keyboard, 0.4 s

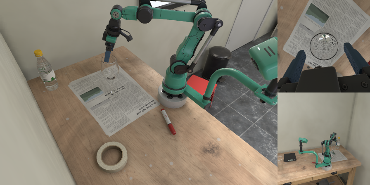R -121 447 680, -26 97 2, 10 0 100, 76. Camera 681, 1 71 71, 100 -1 0

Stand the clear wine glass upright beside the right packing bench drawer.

> r68
